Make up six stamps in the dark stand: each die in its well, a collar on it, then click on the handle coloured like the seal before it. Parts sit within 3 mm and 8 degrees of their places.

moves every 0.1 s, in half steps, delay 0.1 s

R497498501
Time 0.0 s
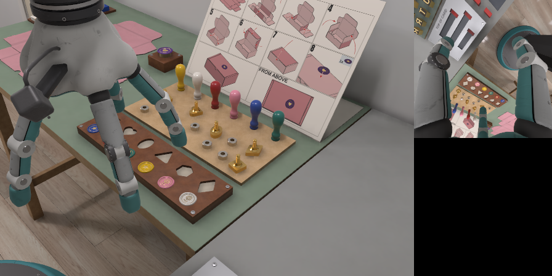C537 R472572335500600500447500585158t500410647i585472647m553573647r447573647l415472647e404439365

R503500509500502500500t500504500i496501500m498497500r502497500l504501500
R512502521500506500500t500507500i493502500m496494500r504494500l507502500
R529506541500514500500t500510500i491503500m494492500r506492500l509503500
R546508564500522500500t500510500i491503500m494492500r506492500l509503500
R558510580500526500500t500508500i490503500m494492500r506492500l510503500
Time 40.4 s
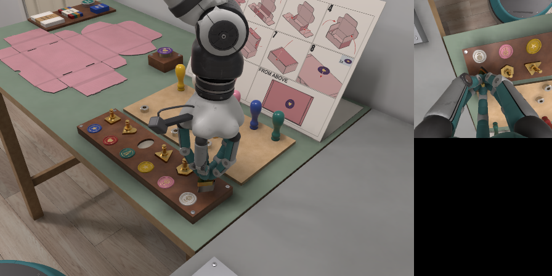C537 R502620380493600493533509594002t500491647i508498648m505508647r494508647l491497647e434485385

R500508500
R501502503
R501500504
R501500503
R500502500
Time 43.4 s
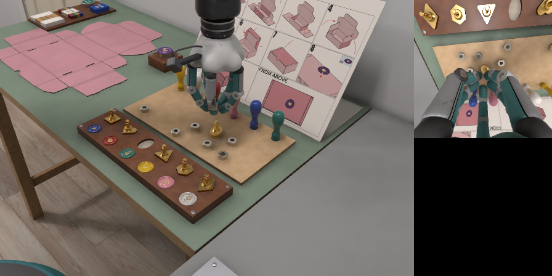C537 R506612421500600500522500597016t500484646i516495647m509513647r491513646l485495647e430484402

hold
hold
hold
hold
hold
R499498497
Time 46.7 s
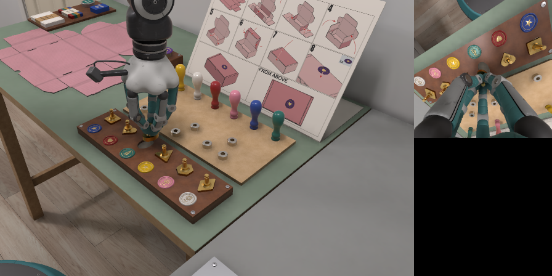C537 R473619412493600493560510579002t500491647i509497649m506507648r494507647l492497649e421473401

hold
hold
hold
R498508499499502497500
R497514501497504495500
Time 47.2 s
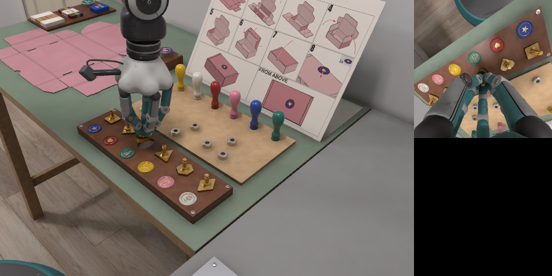C537 R471619411493599492562510577002t500491647i509497649m506507648r494507647l492497650e420472401

R497514501497502495500t500511494r511488489l521504487
R500508500
R502504501
R506500502
R504500501
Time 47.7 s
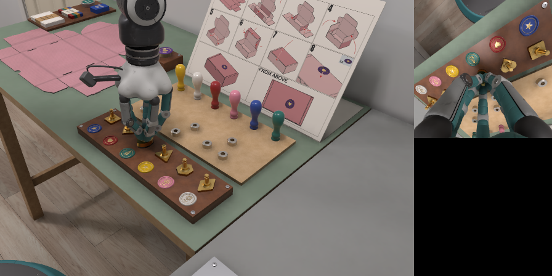C537 R471622411495599491564510576002t500491647i509497649m506507648r495507647l492497650e422474402

R500502500
R497504497504500495500
R495506496507500492500t500509495i484504490m491488491r508491493l516503490
R495506496511500491500t500503498i494502497m498497498r503497498l506501497
R496504494511500491500t500500499i501501499m501501500r500501500l500500499
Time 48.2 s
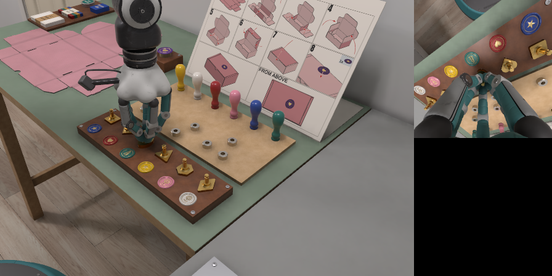C537 R471623411499600494564505577002t500490648i509496649m506507648r495507647l492497650e421473401

R497500495507500492500t500500499i501500499r500501500l499500498
R497498497t500499500i501500499m500501500r500501499l499500498
Rm500501500l499500499
Rt500497500i503499500m502502500r498502500l497499500
Rt500494500i506498499m504506499r496505500l493498499
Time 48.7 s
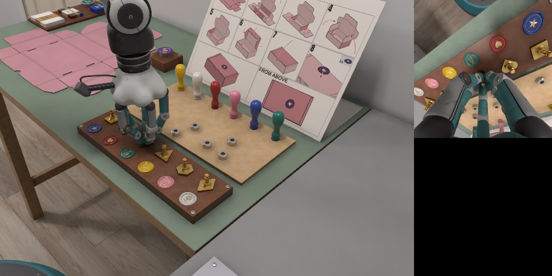C537 R471624411503600498564499577007t500488648i511496648m507509649r493509647l489497648e421472400

Rt500496500r496505500l495498499
Rt500498500i503499499m501503499r498503500l497499499
Rt500500499r500501500
R498490499i499500499
R500476500t500499500i500500499r500501500
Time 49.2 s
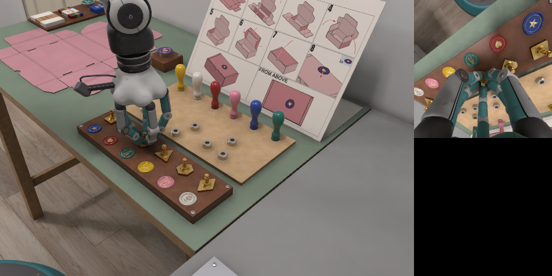C537 R471623411503600498564499577017t500484647i516495647m510514647r490513647l484495647e420472400

R510454508502502501500t500495500i504499500m502503500r497503500l496499500
R523446518502506501500t500494500i506498500m503505499r496505500l494498499
R548474539501518503500t500495500r497504500
R565508553501528504500m502503500
R558524547501528504500
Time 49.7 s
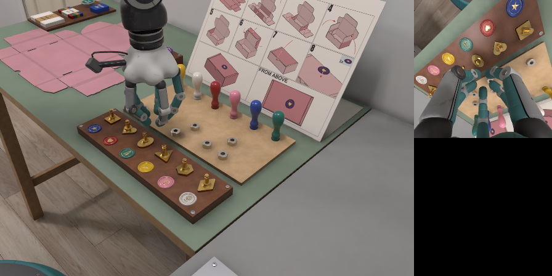C537 R478615417502600499571499570027t500478647i520493646m512518646r487518647l480493646e418470400

R537518529502522501500
R515506511503512499500
hold
hold
hold
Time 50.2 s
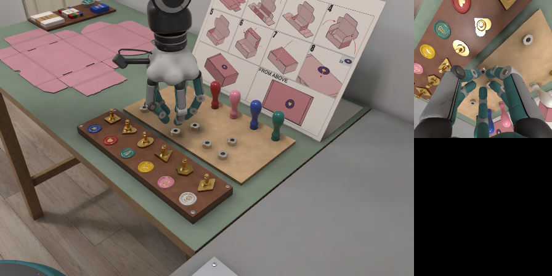C537 R485619423500600500580500561028t500478647i521493646m513518647r487518647l479493646e424477404

R500522500
R498542499
R499546497
R499534497t500502500i499501500m499498500r501499500l501500500
R499520497t500506500i496502500m497496500r503496500l504501500
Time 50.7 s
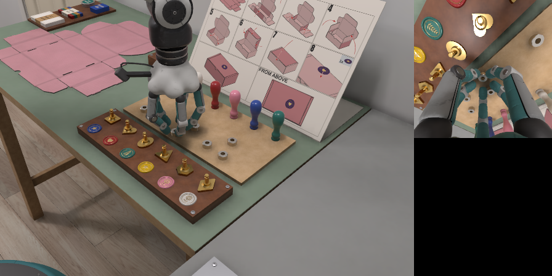C537 R486627423500600500580500561028t500478647i521493646m513518647r487518647l479493646e427481405

R498508499m497496500
Rt500506500i495501500m497496500r503496500l504501500
Rt500506500i495501500m497495500r503496500l504501500
Rt500500499i495501500m497495500r503496500l504501501
Ri495502500m500499499r500499499l504502500
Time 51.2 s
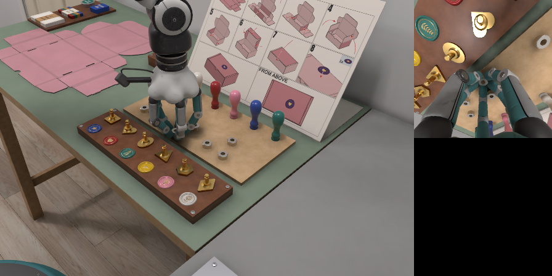C537 R485628423501600500580500561017t500484648i516495647m510514648r490514647l484494647e429483405

Rt500502499i499501500m498498499r501498499l501501500
Rt500508498i495502497m495494497r504495497l505502497
Rt500509497i492503495m493491495r506492495l508502495
R499494497
R497486497r506492495
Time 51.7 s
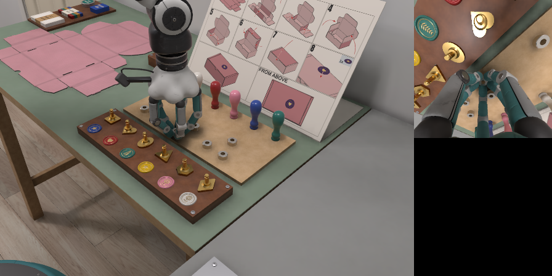C537 R485628423501600500579500561015t500485647i514496647m509513648r491513647l485495647e429483405

R490470491500494500500l507503496
R478460482500486500500i492501495
R465450472500472500500
R454450462499462502500
R447456455499462502500
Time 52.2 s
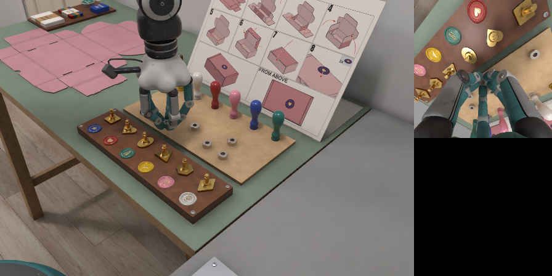C537 R480619418501600500570499572015t500485647i514496646m509513648r491513647l485495646e423475402

R449470458500468500500
R465492472500480500500
R482512486
R493514496499498502500
hold
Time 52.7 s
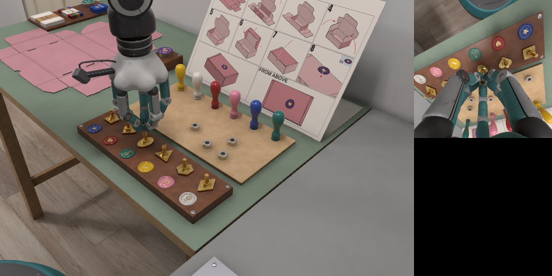C537 R471616411500600500554500584015t500485647i514496646m509513648r491513647l485495646e416468398

hold
hold
R499504497
R499510497i492501496m494491494r506493496l507504496
R499512497
R498512499
